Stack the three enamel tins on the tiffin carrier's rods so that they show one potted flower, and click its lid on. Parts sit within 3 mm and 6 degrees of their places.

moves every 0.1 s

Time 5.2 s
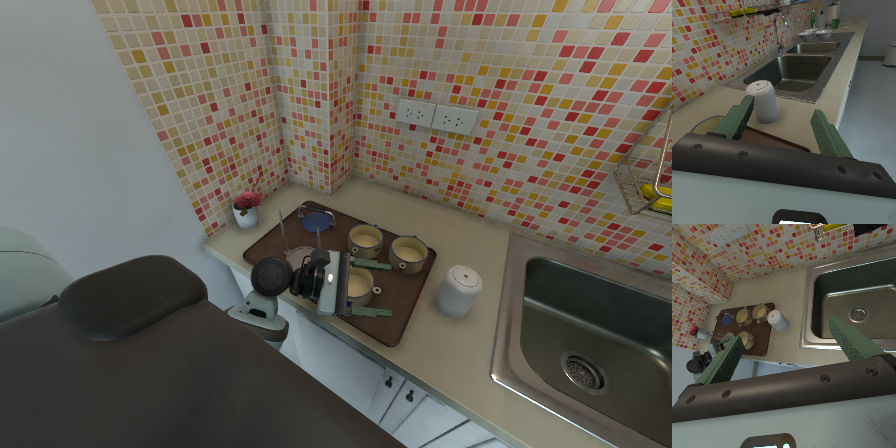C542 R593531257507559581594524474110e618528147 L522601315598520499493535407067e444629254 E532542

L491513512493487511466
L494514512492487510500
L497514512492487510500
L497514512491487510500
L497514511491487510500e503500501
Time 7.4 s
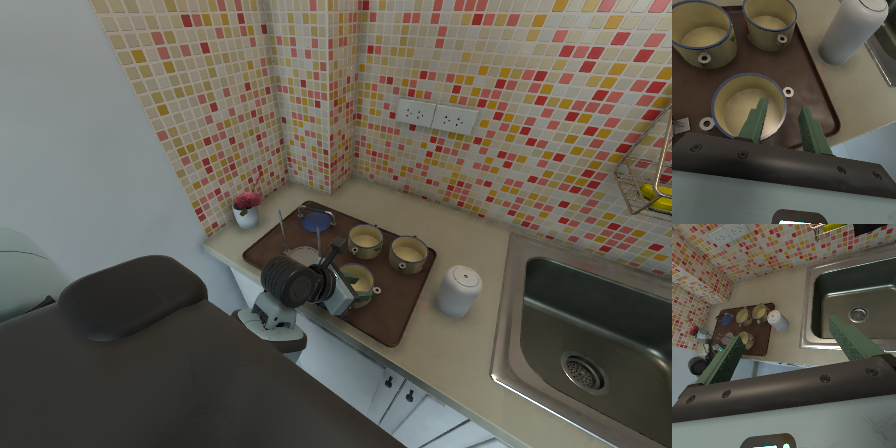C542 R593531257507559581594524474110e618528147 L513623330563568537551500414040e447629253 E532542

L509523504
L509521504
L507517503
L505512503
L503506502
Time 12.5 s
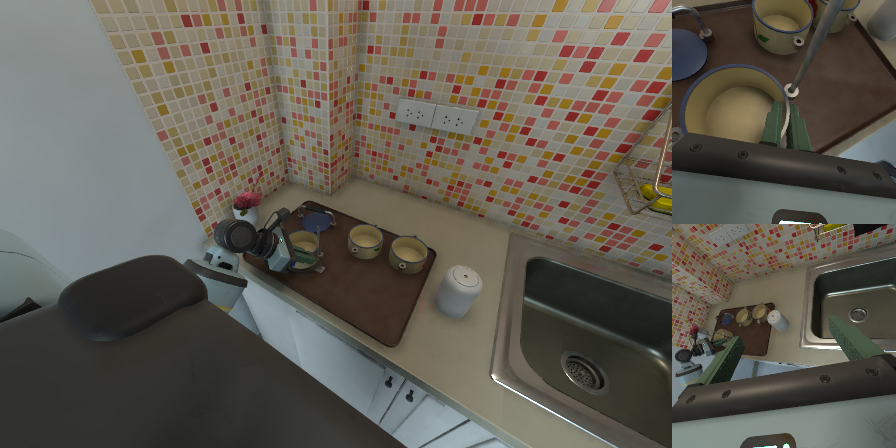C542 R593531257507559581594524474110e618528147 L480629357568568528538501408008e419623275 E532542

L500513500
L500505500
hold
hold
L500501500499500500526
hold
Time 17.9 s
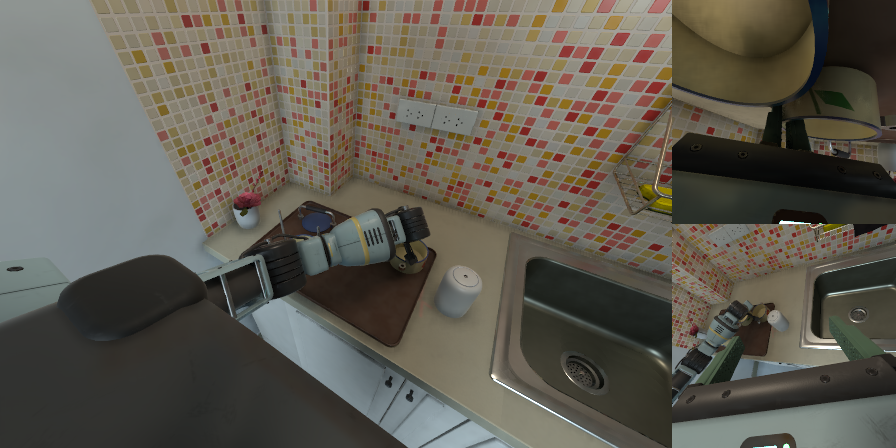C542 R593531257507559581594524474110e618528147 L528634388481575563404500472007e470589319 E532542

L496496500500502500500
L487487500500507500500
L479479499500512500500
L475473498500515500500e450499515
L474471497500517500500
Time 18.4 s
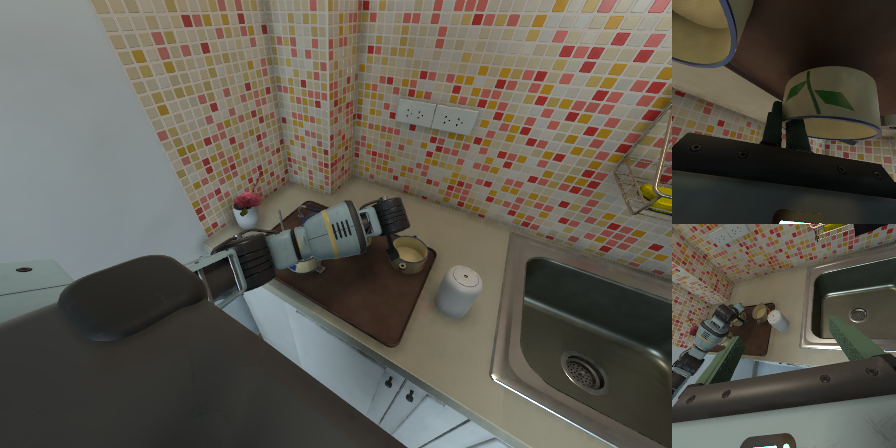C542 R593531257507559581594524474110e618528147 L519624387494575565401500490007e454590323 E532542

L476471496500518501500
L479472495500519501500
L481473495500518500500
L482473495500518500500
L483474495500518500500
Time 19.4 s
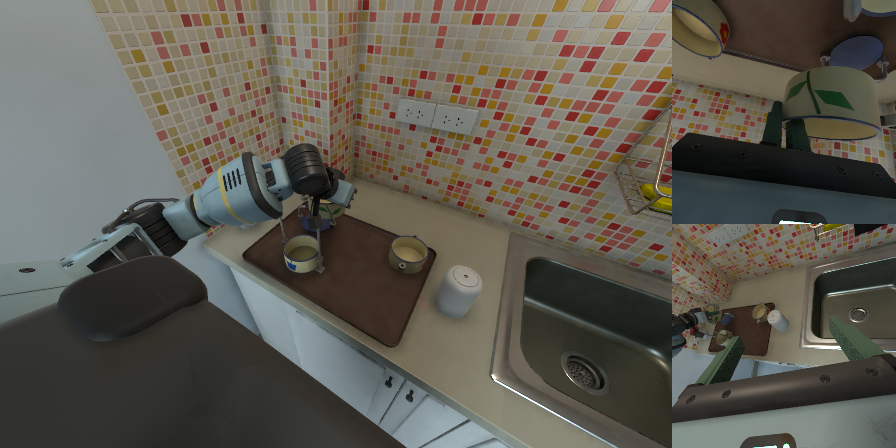C542 R593531257507559581594524474110e618528147 L500595380536575555416500555007e412576327 E532542

L483473492500518500500
L481476491500518501500
L478480489500519501500
L475485486500519500500
L472491481500518500500
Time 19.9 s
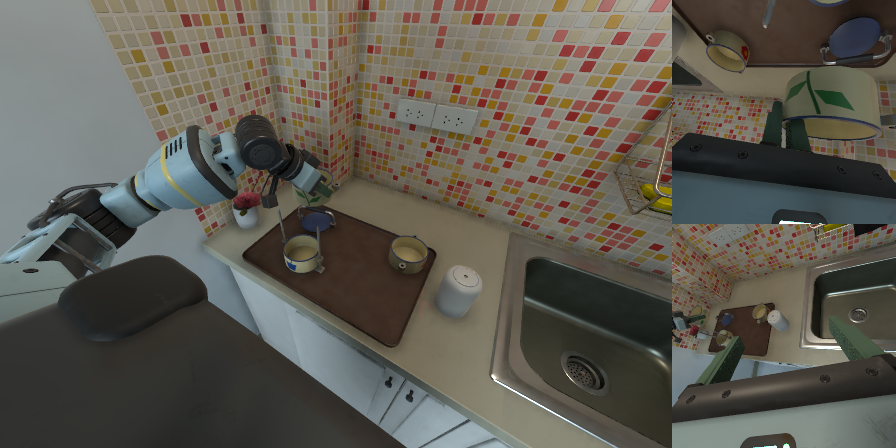C542 R593531257507559581594524474110e618528146 L489584373553575539440500580007e396566322 E532542

L473497475500518500500
L475502469500518500500
L480506467500516500500
L487508470500513500500
L493507477500509500500
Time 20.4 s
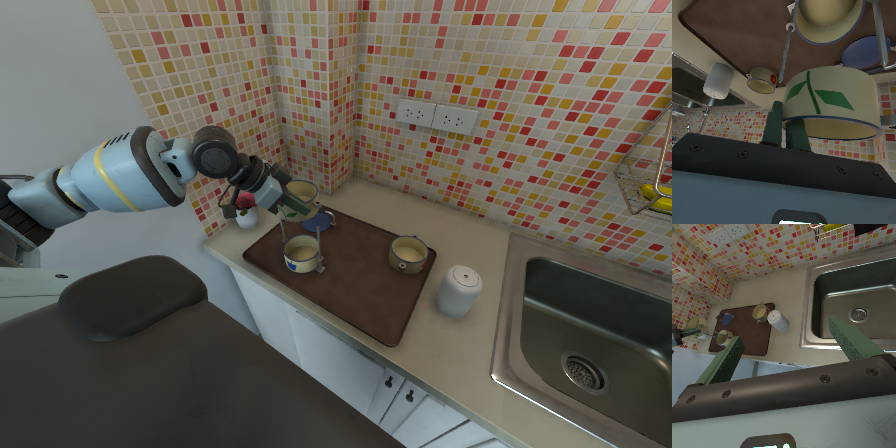C542 R593531257507559581594524474110e618528147 L479586358562575523464500593007e379554310 E532542

L497503489500505500500
hold
hold
hold
L500511501500498501500
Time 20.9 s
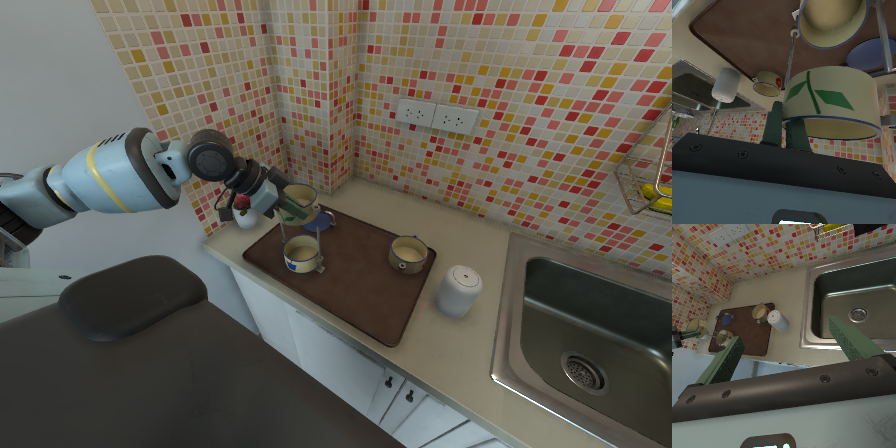C542 R593531257507559581594524474110e618528147 L479587356562575522467500594007e377552308 E532542

L500522501500496501500
L500526501
L500522501500498500500
L500518500
L500515500
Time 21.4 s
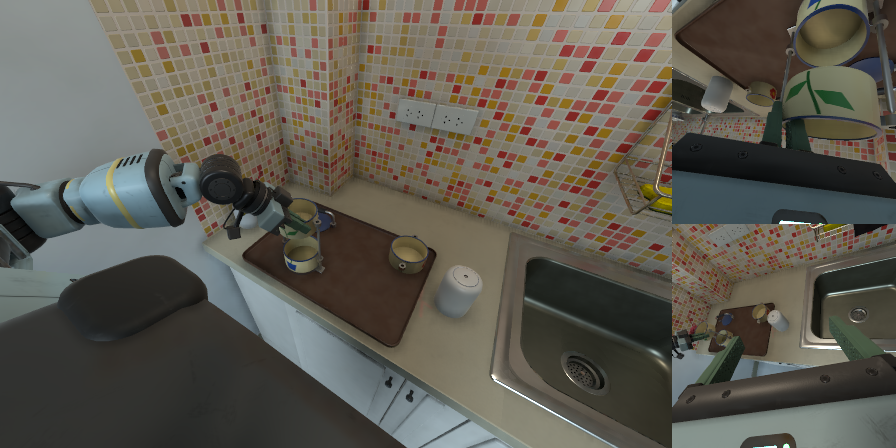C542 R593531257507559581594524474110e618528147 L479599356561576524463500593007e377554308 E532542

L500514500
L500516500
L500525500
L500533500
L500533500
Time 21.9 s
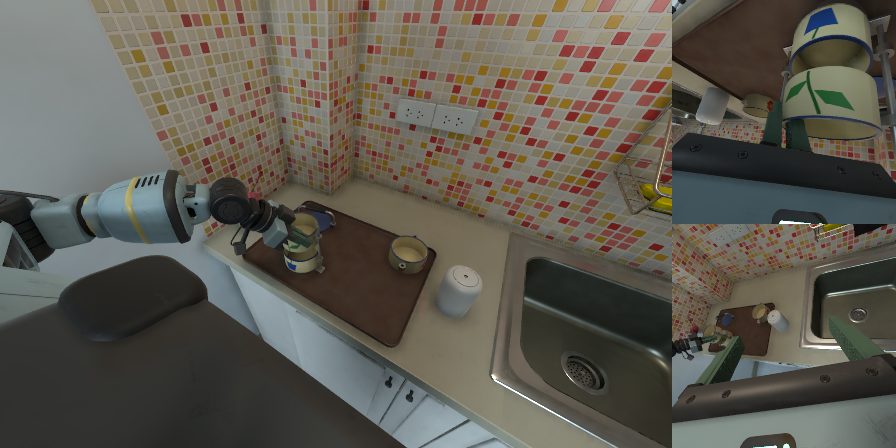C542 R593531257507559581594524474110e618528147 L479612357561576524463500593007e378558308 E532542

L500527500
L500518500
L500510500
L500505500
hold
hold
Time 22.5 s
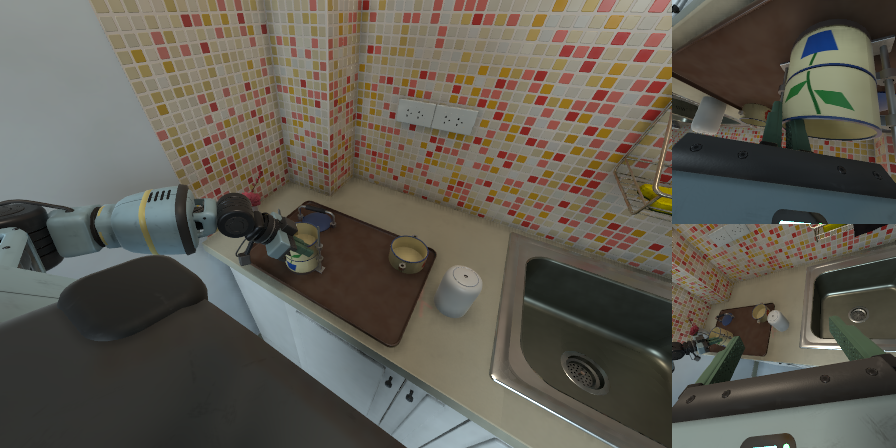C542 R593531257507559581594524474110e618528147 L479619357560576524463500593007e379562309 E532542

L500501500500500500527
hold
L500500500
hold
hold
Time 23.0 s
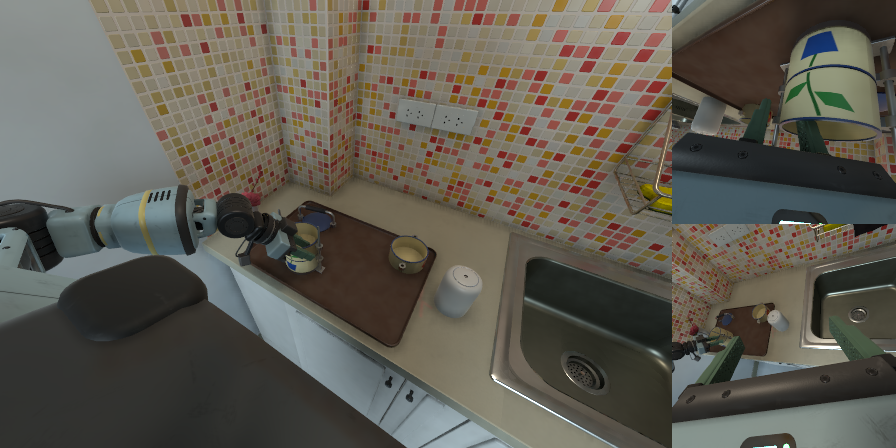C542 R593531257507559581594524474110e618528147 L479619357560576524463500593034e379562308 E532542

hold
L496486498500500500506
L494470497
L496457496
L503453495
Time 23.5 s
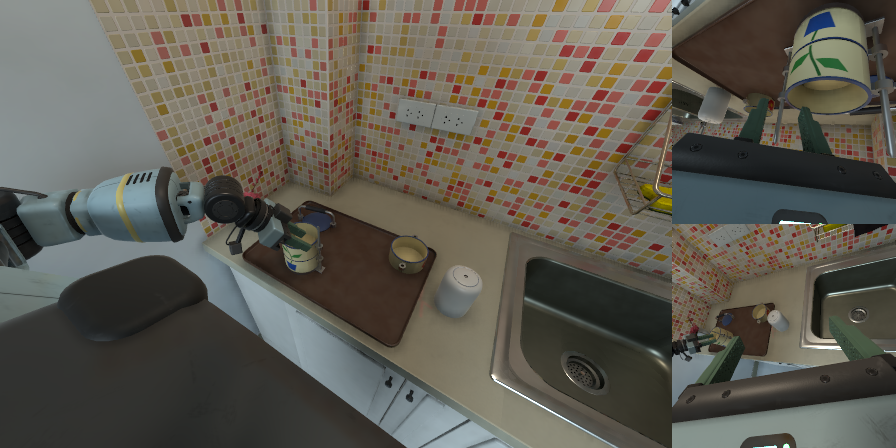C542 R593531257507559581594524474110e618528147 L477608356561576524463500593040e377555307 E532542

L515454495
L527460495e517514516
L540474496500500500500e531528525
L548488497
L551503497
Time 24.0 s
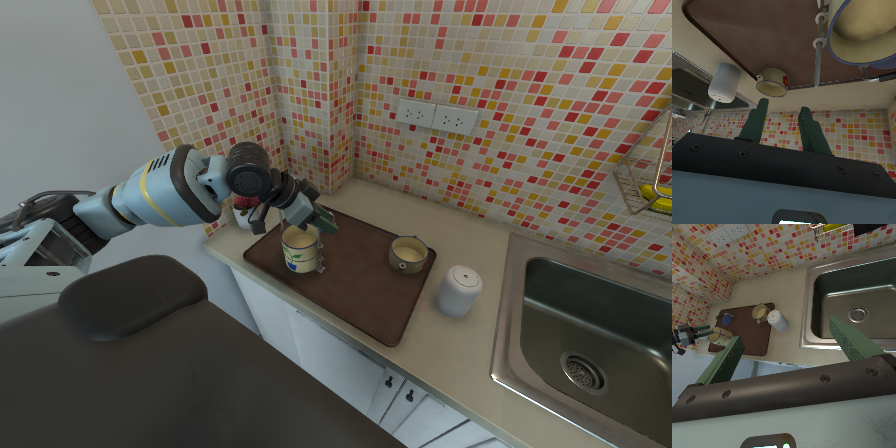C542 R593531257507559581594524474110e618528147 L496592353561576524463500593040e389565317 E532542

L551512498501500499500
L549519499501499498500
L547523499501499498500
L546527499501500498500
L545528500501500497500
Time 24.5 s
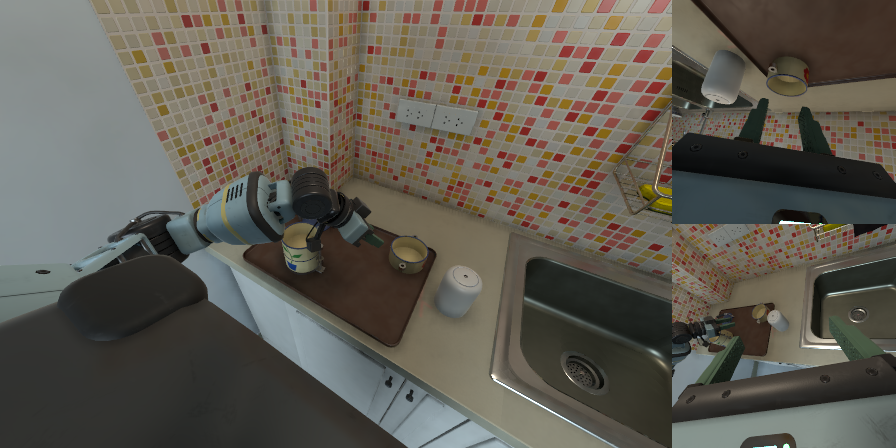C542 R593531257507559581594524474110e618528147 L522604353562574525463500593040e413581325 E532542

L544529501501500497500
L544529502501500498500
L544528503501500498500
L543526505501499498500
L537520505
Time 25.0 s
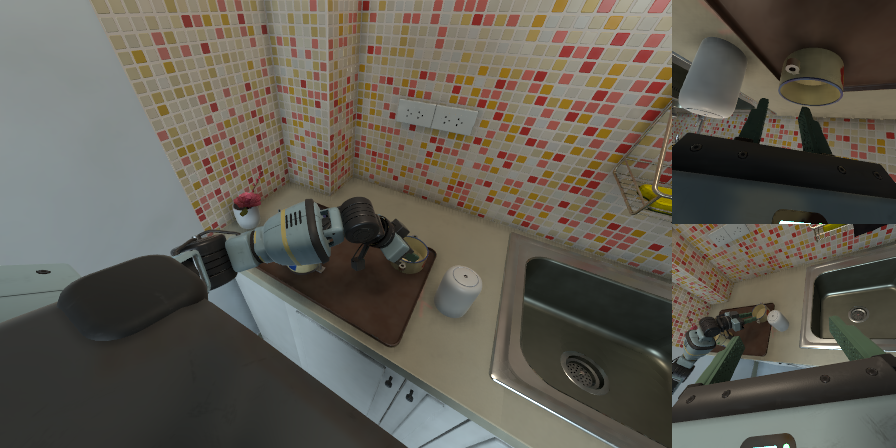C542 R593531257507559581594524474110e618528147 L545619355565572526462500593040e434592324 E532542

L528514505501500499500
L515507504
hold
hold
hold
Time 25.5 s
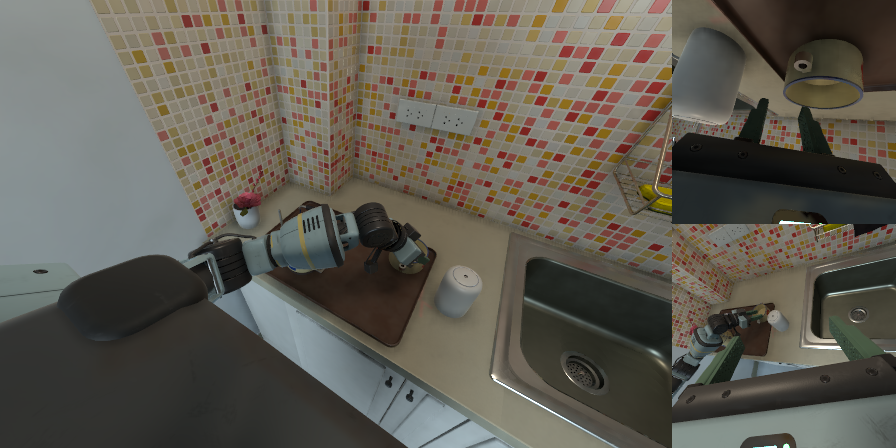C542 R593531257507559581594524474110e618528147 L551621356565571527462500593040e442593323 E532542

L504511502
L508521503
L509525503
L508521504
L507517503
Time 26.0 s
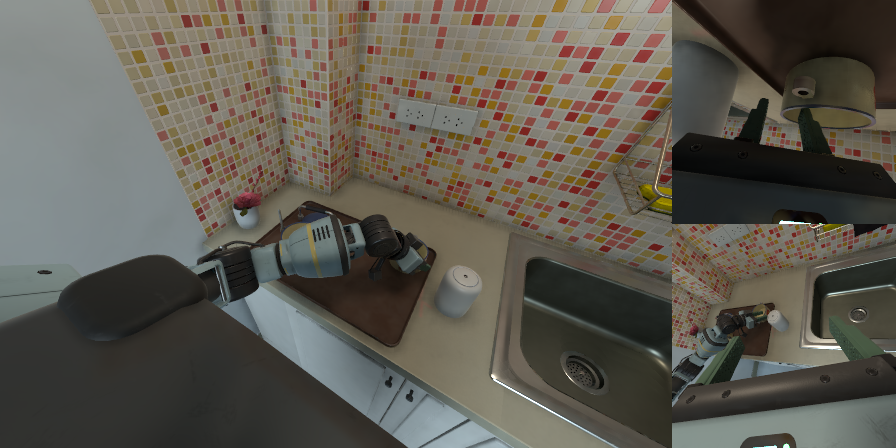C542 R593531257507559581594524474110e618528147 L554631358565571527462500593040e445596321 E532542

L505513502e506501500
L503507501
hold
hold
L500500500
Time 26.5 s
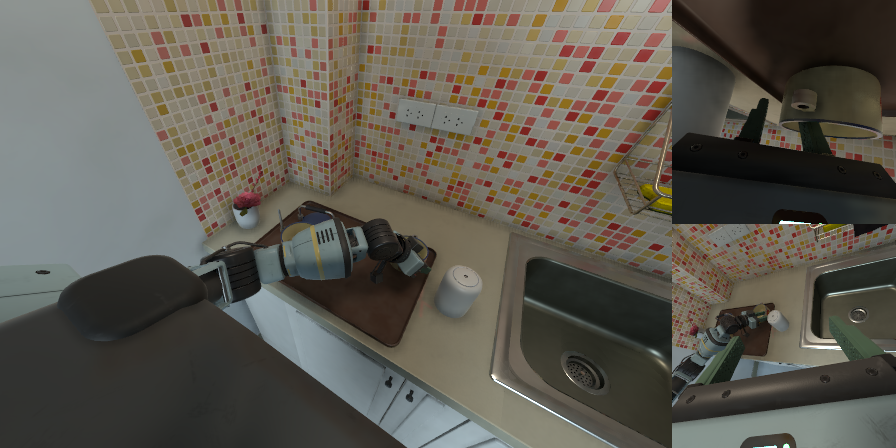C542 R593531257507559581594524474110e618528147 L555634358565571527462500593040e447596320 E532542

L500500500500500500460
hold
L500500500
hold
hold
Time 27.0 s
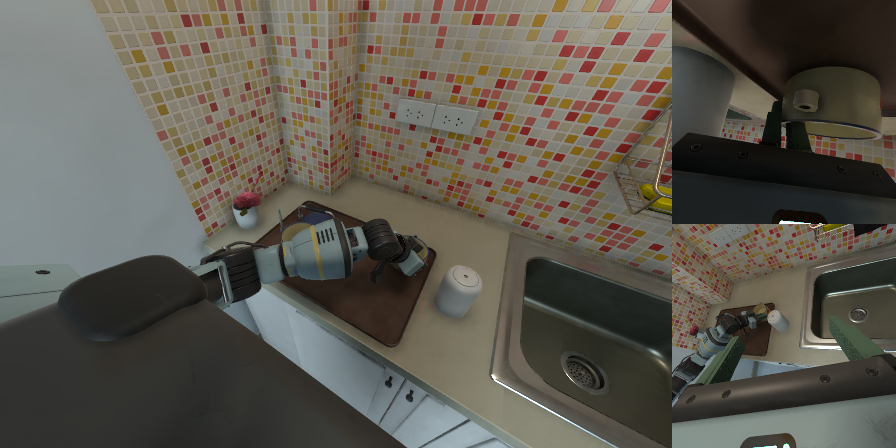C542 R593531257507559581594524474110e618528147 L556634358565571527462500593007e447596320 E532542

hold
L498499501
L488493505500495500500
L477485509500490500500
L471477512500486500500
L469472514500483500500
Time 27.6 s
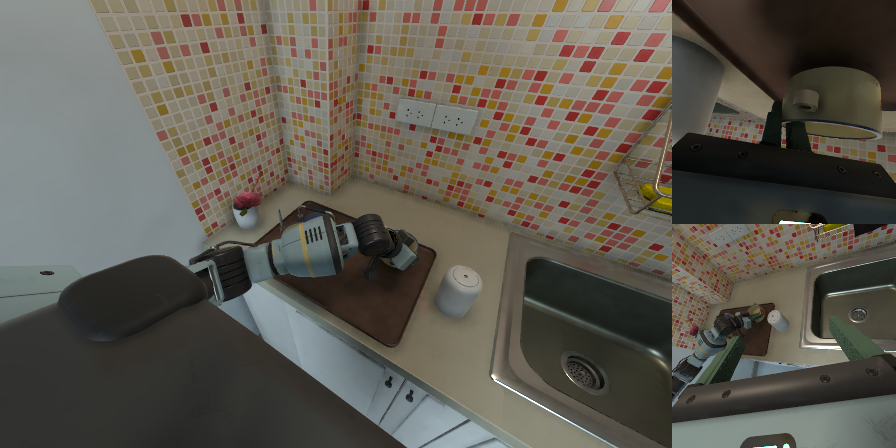C542 R593531257507559581594524474110e618528147 L547628361561571535451500587007e441596321 E532542

L471471515500482500500
L473472515500482500500
L474473515500482500500
L475473514500482500500
L476474514500482500500
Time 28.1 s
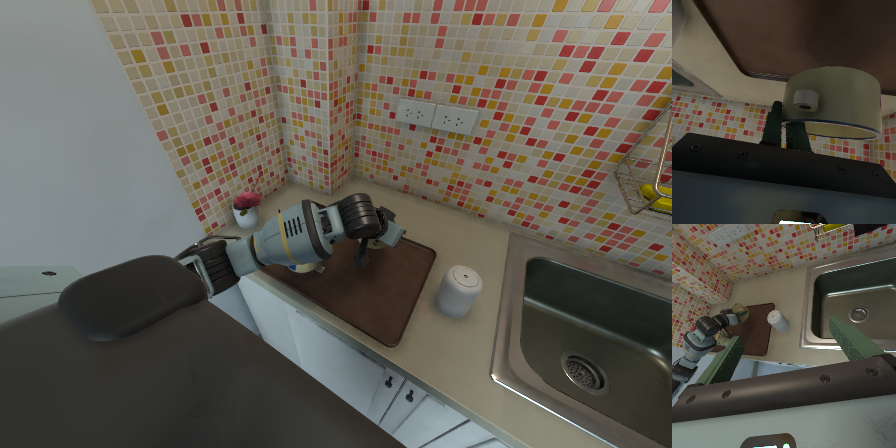C542 R593531257507559581594524474110e618528147 L533613369547571553425500566007e435594322 E532542

L477474514500482500500e501491506
L478475513500482500500e502490506
L477474514501482500500
L477476513500482501500
L476476513500482501500
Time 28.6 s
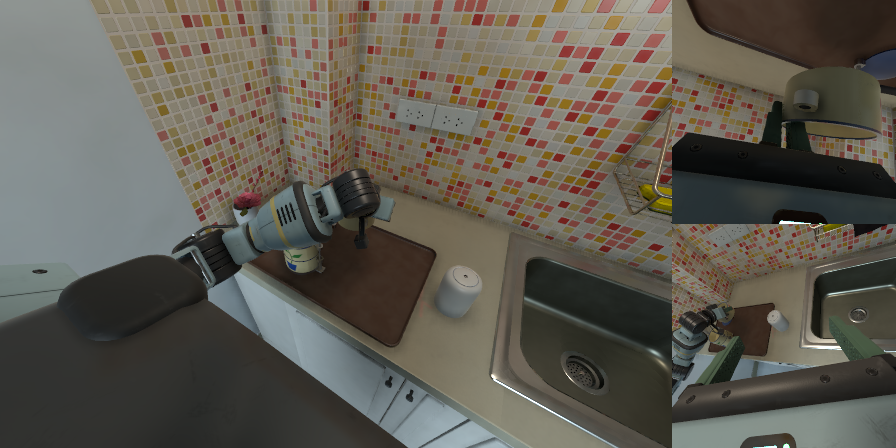C542 R593531257507559581594524474110e618528147 L520600376527571565407500537007e436590325 E532542

L475476512500482500500
L473477511500482500500
L470479509500482500500
L468480508500482501500
L464483504500482501500e494491505
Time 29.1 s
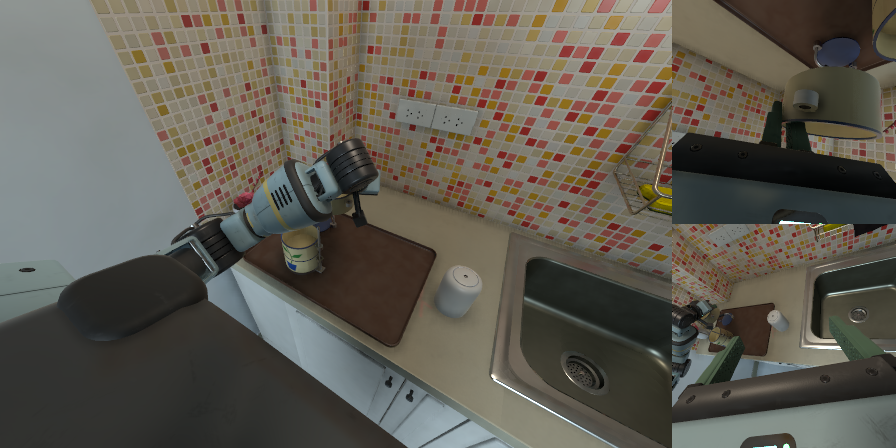C542 R593531257507559581594524474110e618528147 L505588381504571570400500505007e437585328 E532542

L462486500500482500500e490493504
L462492494500483500500e482490504
L464498489500484501500e469470510
L469504485500486501500e463455513
L475510482500489500500e469457510
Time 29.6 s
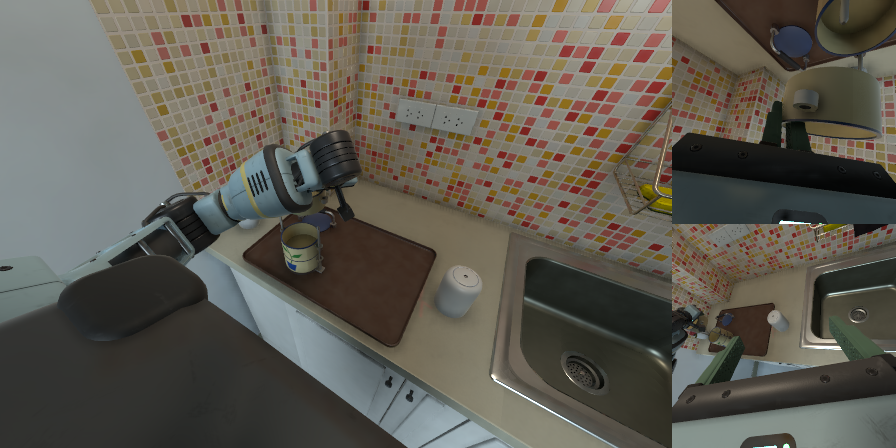C542 R593531257507559581594524474110e618528147 L486584377482570569403500474007e425573331 E532542

L485510486499493500500e483474505
Le494489501
L500500499
hold
hold
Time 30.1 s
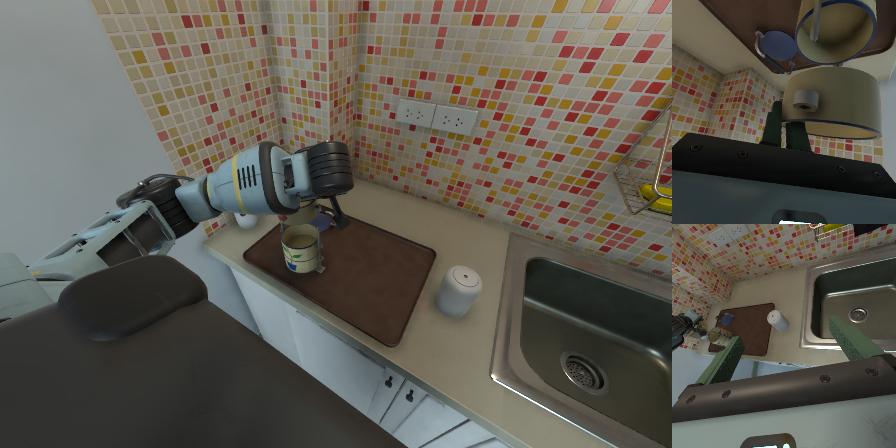C542 R594531257507559581594524474110e618528147 L482587374478571567405500468007e420566333 E532542

hold
hold
L501499499
hold
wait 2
L499512501500499501500
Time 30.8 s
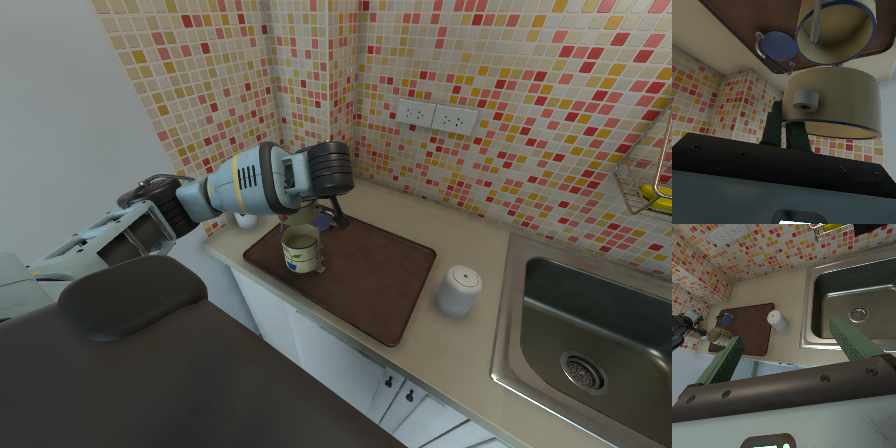C542 R593531257507559581594524474110e618528147 L482587373478571567405500468007e420566333 E532542

L498524502
L498528501500499500500
L499523501500499500500
L500519500e498505498
L500515499e498503499
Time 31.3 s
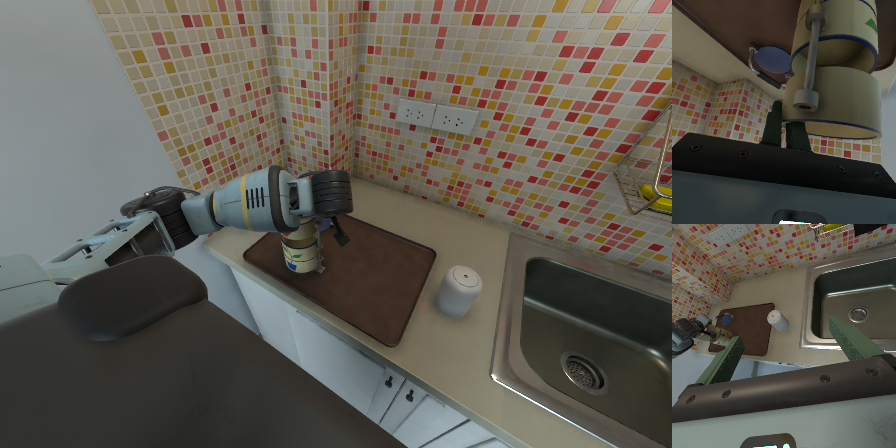C542 R593531257507559581594524474110e618528147 L482600374476571567406500467007e419571331 E532542

L500515500e498504498
L500518500e499507498
L500515500e499506498
L500511499e500505498
L500504500e500501499
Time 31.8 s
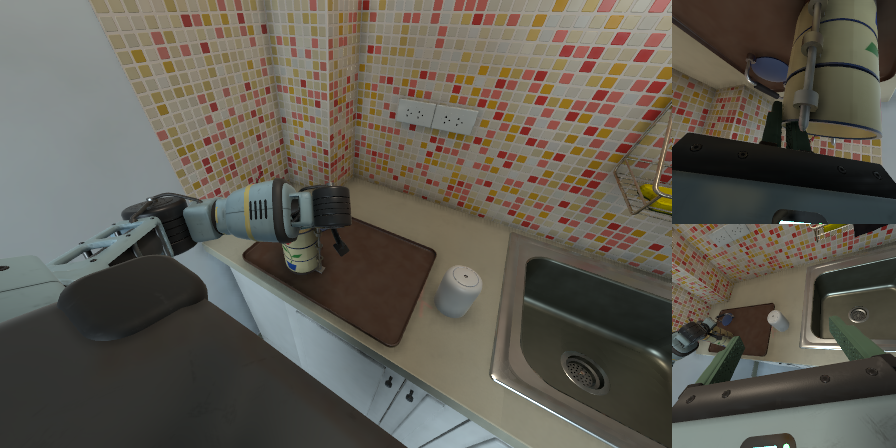C542 R593531257507559581594524474110e618528147 L481607374476571567406500467007e419574330 E532542

hold
hold
hold
L500501500500500500527
hold
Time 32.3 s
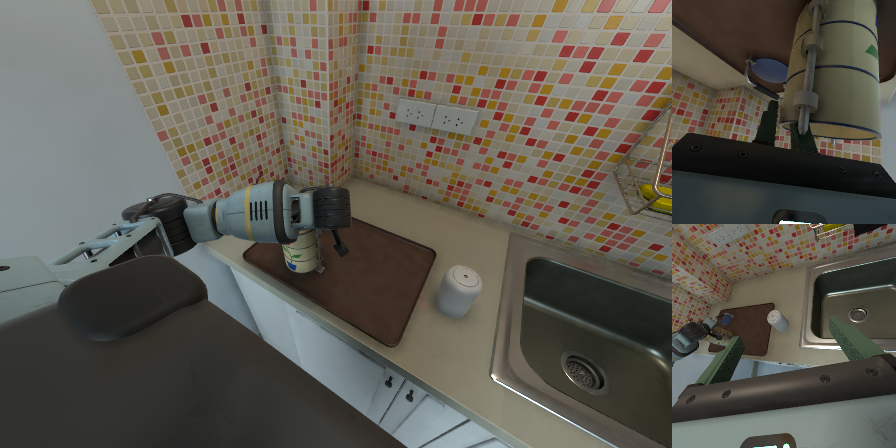C542 R593531257507559581594524474110e618528147 L481607374476570567406500467017e419574330 E532542

hold
hold
hold
hold
L499489503501500495514
L498479506502499490500
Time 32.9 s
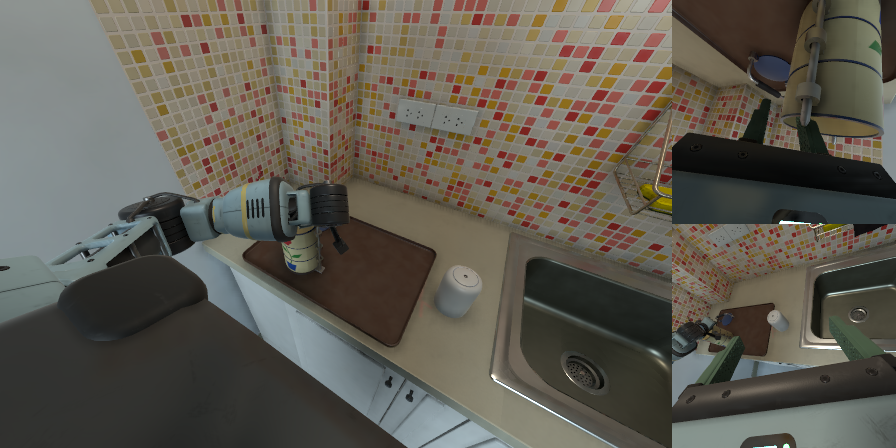C542 R593531257507559581594524474110e618528147 L481604375479571568406505467034e418573330 E532542

L494473510503499486500
L491474513502499483500
L489474515501498482500
L490476515500498482500
L491479515499499482500e474486492
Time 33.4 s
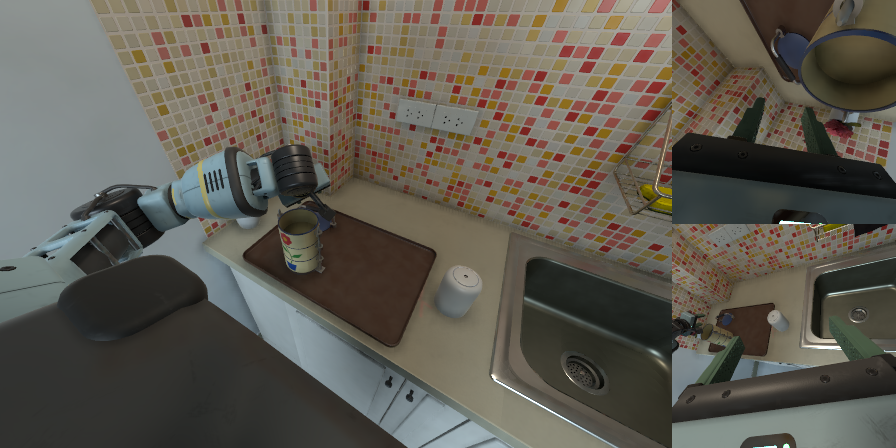C542 R593531257507559581594524474110e618528147 L477591382500572569413534464048e405568327 E532542

L491482517498499482500
L491485519497498482500
L492490521495498483500
L495496523494499483500
L498503524493499483500
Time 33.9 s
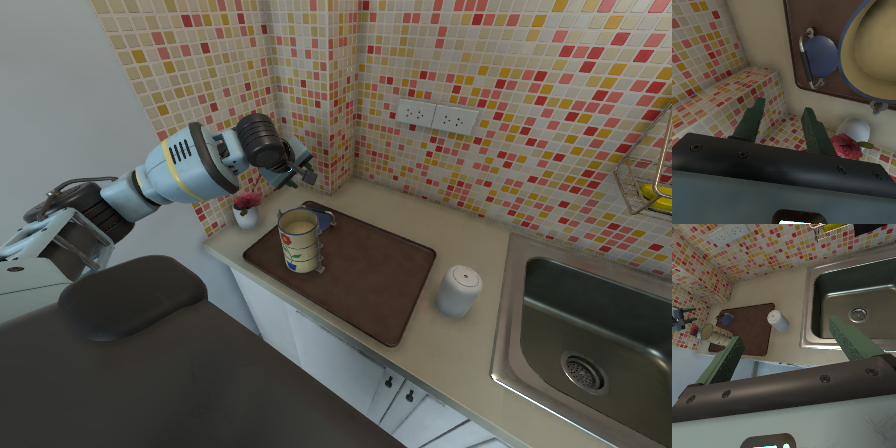C542 R593531257507559581594524474110e618528147 L473585393522574564430557458048e396563323 E532542

L500511522492498484500
L501516520492498484500
L502519519491498485500
L502521517489497486500
L502522515488497486500
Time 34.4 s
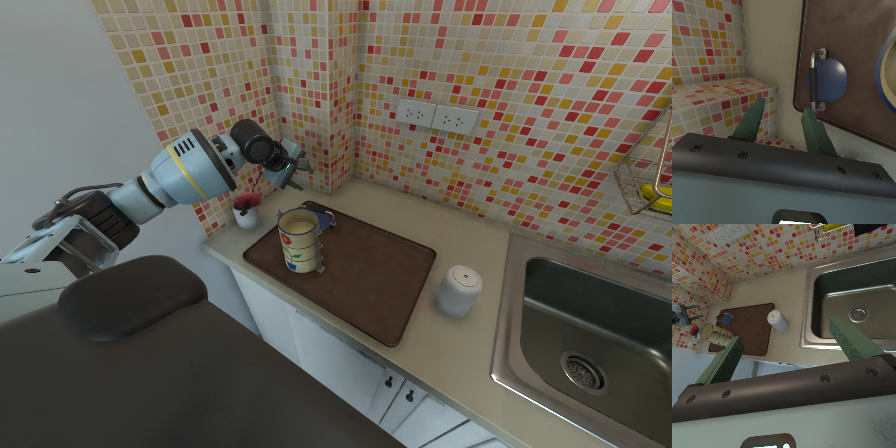C542 R593531257507559581594524474110e618528147 L473594403540575552450566444048e396567322 E532542

L502525514488498487500e508508502
L501527513487498488500
L502529511486498489500
L502532507485498491500
L502533503485497492500
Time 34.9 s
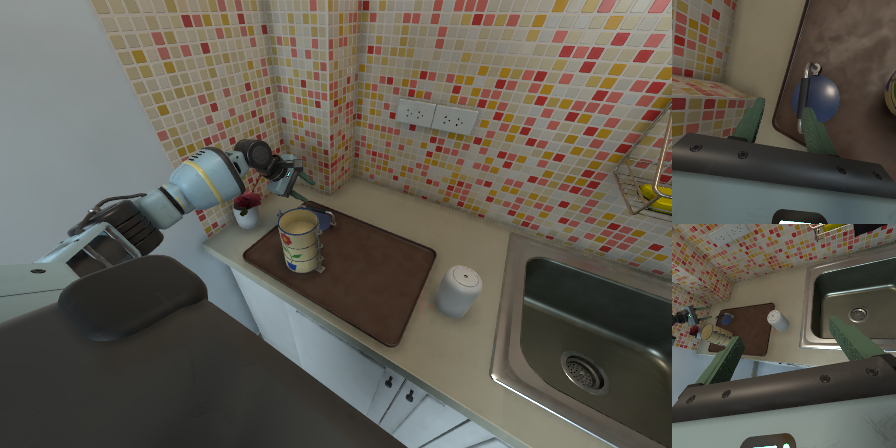C542 R593531257507559581594524474110e618528147 L474610409554576535466558426048e403573324 E532542

L502530497487497494500
L502524494491498496500
L501513496495499497500
hold
hold
